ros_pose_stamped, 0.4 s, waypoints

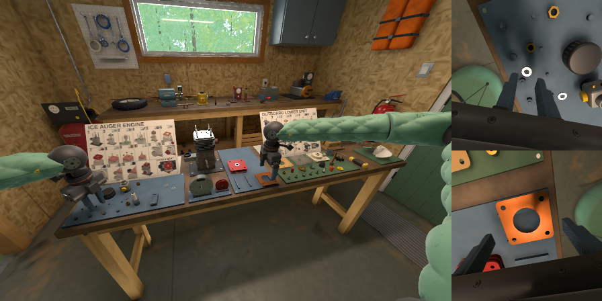R 667 -377 59, 0 -1 -100, -100 1 0, 106. L 661 352 47, 0 0 -100, 86 -51 0, 28. Base. Camera 148 -24 517, 84 -23 -50, -26 -97 0
right_pose: {position: {x: 0.6673, y: -0.3773, z: 0.0590}, orientation: {x: 0.702, y: -0.712, z: 0.002, w: 0.002}}
right_gripper: {position: 0.1059}
left_pose: {position: {x: 0.6613, y: 0.3516, z: 0.0466}, orientation: {x: 0.868, y: 0.497, z: 0.000, w: 0.001}}
left_gripper: {position: 0.0280}
base: {forward: 0.0000, left: 0.0000, turn_left: 0.000}

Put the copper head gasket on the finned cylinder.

right_pose: {position: {x: 0.6672, y: -0.3788, z: 0.0177}, orientation: {x: 0.705, y: -0.709, z: 0.004, w: 0.001}}
left_pose: {position: {x: 0.6614, y: 0.3515, z: 0.0465}, orientation: {x: 0.868, y: 0.497, z: 0.000, w: 0.001}}
